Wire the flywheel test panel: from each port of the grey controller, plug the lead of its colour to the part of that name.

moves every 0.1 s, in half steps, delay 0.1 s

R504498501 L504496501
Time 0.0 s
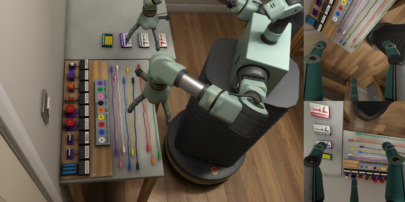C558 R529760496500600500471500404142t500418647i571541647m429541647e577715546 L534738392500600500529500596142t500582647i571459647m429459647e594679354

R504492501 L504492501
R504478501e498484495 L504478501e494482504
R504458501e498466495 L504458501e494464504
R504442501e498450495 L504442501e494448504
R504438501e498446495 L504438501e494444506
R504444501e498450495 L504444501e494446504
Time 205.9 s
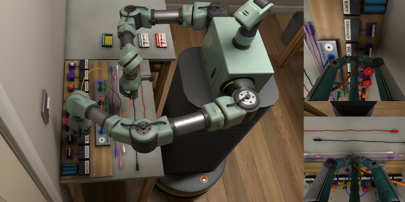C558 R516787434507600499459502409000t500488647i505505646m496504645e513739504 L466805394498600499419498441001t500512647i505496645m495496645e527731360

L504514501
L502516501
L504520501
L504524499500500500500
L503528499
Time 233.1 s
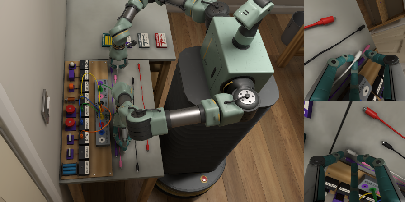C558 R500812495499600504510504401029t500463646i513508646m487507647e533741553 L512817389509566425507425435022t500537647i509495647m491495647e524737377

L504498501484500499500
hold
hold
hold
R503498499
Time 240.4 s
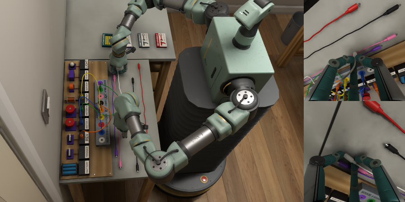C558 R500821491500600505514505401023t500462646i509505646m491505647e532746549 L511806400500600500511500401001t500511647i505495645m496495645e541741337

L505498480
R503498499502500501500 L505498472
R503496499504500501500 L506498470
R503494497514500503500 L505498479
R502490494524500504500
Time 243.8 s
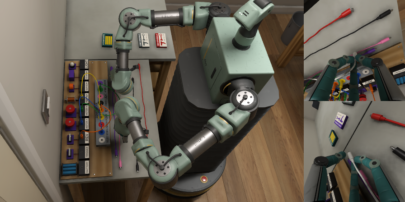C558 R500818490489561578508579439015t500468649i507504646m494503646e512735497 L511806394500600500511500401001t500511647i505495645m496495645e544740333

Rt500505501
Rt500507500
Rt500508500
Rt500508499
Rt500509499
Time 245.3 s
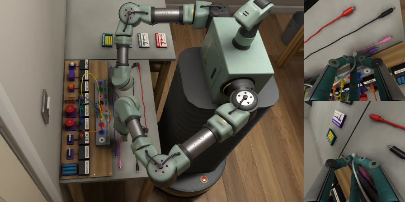C558 R500814488490571569510570429001t500488647i505505646m495505646e512731506 L511806397500600500511500401001t500511647i505495645m496495645e542741336

R505472487456500493500i486490490 L497498527
R505478487454500493500 L500498519
R502482488454500493500 L501496511
R502484488453500495500
R504484489453500495500
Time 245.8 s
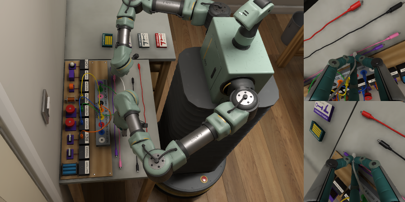C558 R501809483495592538513538408001t500488647i505505646m495505646e516730526 L510806402500600500511500401001t500511647i505495645m496495645e540741339

R504484489453500495500 L502498501
R504486489456500493500
R503486491458500494500
R504488493466500495500
R502490494476500496500
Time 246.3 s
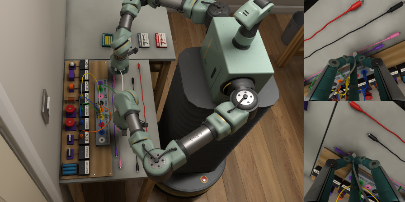C558 R502807480499600508514508401001t500488647i505505646m495505646e524735542 L510806402500600500511500401001t500511647i505495645m496495645e540741339

R501494496486500497500
R503496497494500500500
R503498499
hold
hold
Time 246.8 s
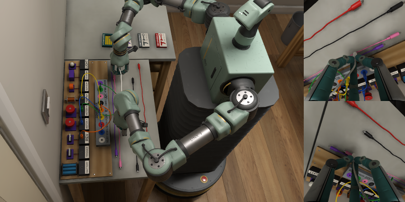C558 R502806479500600499514499401001t500488647i505505646m495505646e526737545 L510806402500600500511500401001t500511647i505495645m496495645e540741339

hold
R505490491500504500500 L502484501
R508482477500508500500 L503468499
R512464458500514500500 L501440498
R519452439499520502500 L501416498500502500500
R523438421499526502500 L495392496
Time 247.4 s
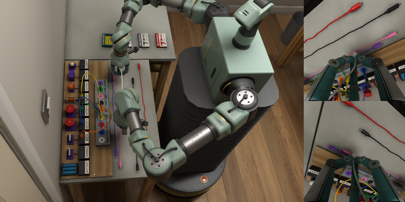C558 R503801473500600499506499400001t500488647i505505646m495505646e523735541 L510798402499600500511500401001t500511647i505495645m496495645e539736338

R526430412499530502500 L492378493501504498500
R526424405499532502500 L485372488501506498500
R529422404499532502500 L477372486500510500500
R527422403499532502500 L472376482500512500500
R527424403500534500500 L465382479500514500500
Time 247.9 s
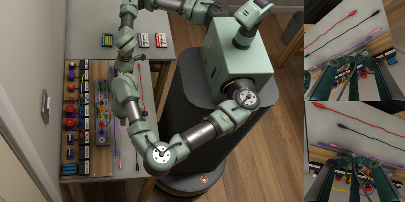C558 R508787455498600499485499401001t500488647i505505646m495505646e515730523 L507774400500600500506500400001t500511647i505495645m496495645e538718337

R526428405498532499500 L452400473500518500500
R527436408497530501500 L438422464500524500500
R525454414497524501500 L421452454499528504500
R523478419499520502500 L409474445497534509500
R520508429 L403490444495536515500
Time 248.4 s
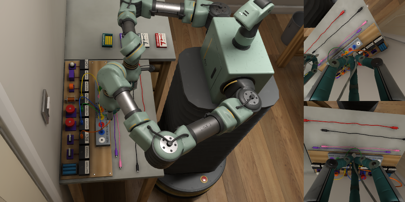C558 R513774434497600499463498407001t500488647i505505646m495505646e511724502 L493756392499600500489500401001t500511647i505495645m496495645e539705339

R518530434e502542431 L403498444494538517500
R519544439498502499500e506558439 L409508445494536517500
R520548441e510562440 L419520453494532513500
R518546447e511550443 L440542465496524505500
R514540454499500502500e512542453 L461562478498516499500
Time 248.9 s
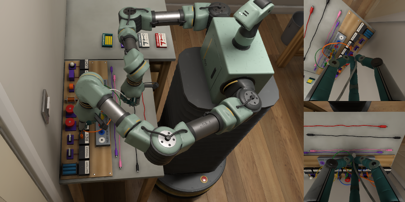C558 R517782419498600499459498409001t500488647i505505646m495505646e513734487 L472758380489599498464494407001t500511647i505495645m496495645e537706342

R512530466 L480584489500508494500
R508520477 L492596497499502491500
R506510489 L499604502499500489500
L503604503499500489500
L503600503501500490500
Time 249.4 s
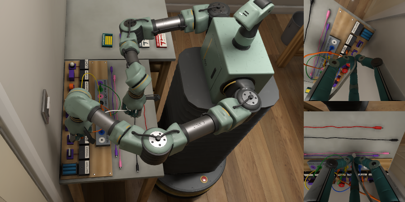C558 R518788412497600499459498409001t500488647i505505646m495505646e514738482 L468778377495600499459497409001t500511647i505495645m496495645e533718346

L503590503501500492500
L503572503501500492500
L502550501
L502526501
L503508503
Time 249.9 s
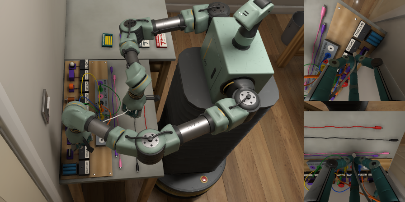C558 R518788412497600499459498409001t500488647i505505646m495505646e514738482 L468796377501600499459500409001t500511647i505495645m496495645e531727349

hold
hold
hold
hold
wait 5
L503506503
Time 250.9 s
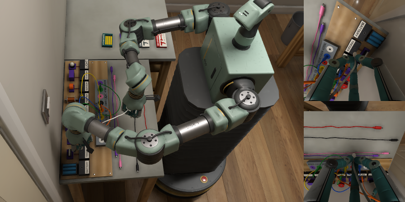C558 R518788412497600499459498409001t500488647i505505646m495505646e514738482 L468796378501600499459500409001t500511647i505495645m496495645e531727349

L503518503
L502530505500498500500
L502534505501498503500
L503530503
L504524501
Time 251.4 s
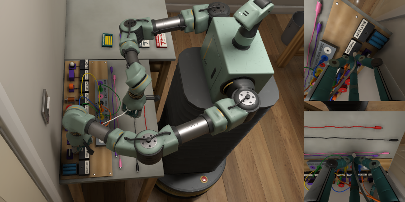C558 R518788412497600499459498409001t500488647i505505646m495505646e514738482 L468803378500600500459500409001t500511647i505495645m496495645e532731350

L504516501
L503514503
L503514503
L501514503
L504518501
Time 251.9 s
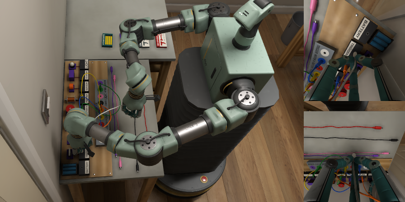C558 R518788412497600499459497409001t500488647i505505646m495505646e514738482 L468806378500600500459500409001t500511647i505495645m496495645e532734350

L504524501
L504526501
L504528499
L504524499
L506512502
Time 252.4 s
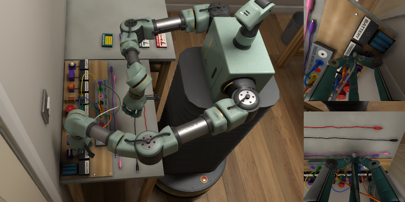C558 R519787412497600499459497409001t500488647i505505646m495505646e514738482 L467808378500600500460500409001t500511647i505494645m496494645e532735351

L506506502
L506502502
L506500502
hold
hold
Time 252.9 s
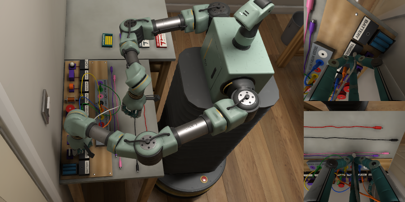C558 R518788412497600499459498409001t500488647i505505646m495505646e514738482 L468808378500600500459500409001t500511647i505494645m496494645e532735351

Lt500503499i502499500m497498500
Lt500504499i504498500
Lt500505499m496498500
Lt500505499i504498500m496498500
Lt500505500i504498500m496498500
Lt500505500i504498500m496498500
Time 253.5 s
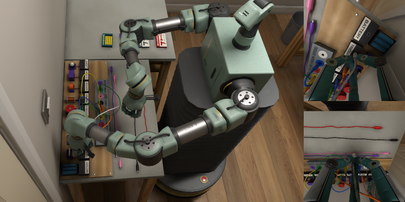C558 R518788412497600499459498409001t500488647i505505646m495505646e514738482 L468809378500600500459500409012t500518645i510492645m491492645e532735351

Lt500507501i504499500m496499500
Lt500508501i504499500m495500500
Lt500508501i505499500m495500500
Lt500508500i505498500m495499500
Lt500508500i506498501m495498500
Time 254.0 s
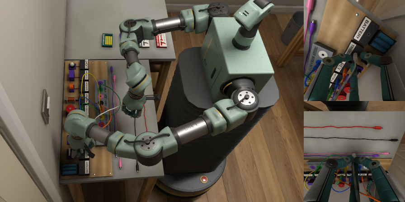C558 R518788412497600499459497409001t500488647i505505646m495505646e514738482 L468809378500600500459500409028t500529646i516490645m485491645e532735351

Lt500508500i506497501m495497501
Li506497501m494497501
Li506497501m494497501
L502492501i506497501m494497501
L501488498i506497501m494497501
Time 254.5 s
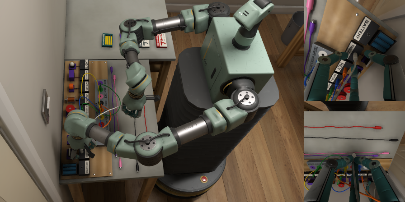C558 R518788412497600499459498409001t500488647i505505646m495505646e514738482 L468808378500600500459500409046t500537646i525486646m477486646e532735351

L501486496i506497500m494497500
L501486496i506497500m494497500
L501484496i506497500m494497500
L501484496i506496500m494496500
L501484496m495497500
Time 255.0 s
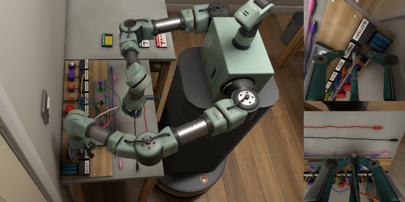C558 R518788412497600499459498409001t500488647i505505646m495505646e514738482 L467806377500600500459500409059t500537646i534481646m468482646e532733350

L503484497
L503484497m498499500
L501484496
L501486498
L501486498
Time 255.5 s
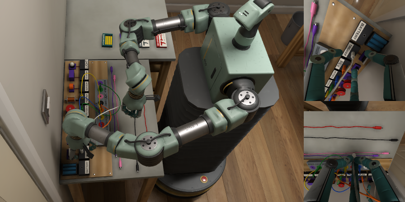C558 R518788412497600499459498409001t500488647i505505646m495505646e514738482 L467803375500600500459500409063t500537646i536479646m465480646e532732349

L503484499
L501484496
L501484496
L501484496
L503484497
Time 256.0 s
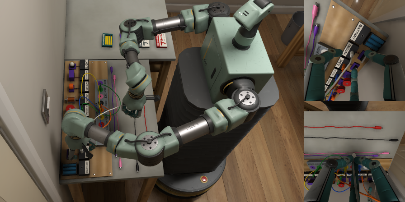C558 R518788412497600499459498409001t500488647i505505646m495505646e514738482 L467801374500600500459500409063t500537646i536479646m465480646e532730349

L503484497
L503486497
L501486498
L501486496
L501484496
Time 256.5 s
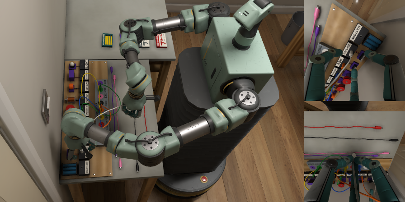C558 R518788412497600499459498409001t500488647i505505646m495505646e514738482 L466798373500600500459500409063t500537646i536479646m465480646e532728348

L501484496
L501484496
L501484496
L501484496
L501484496
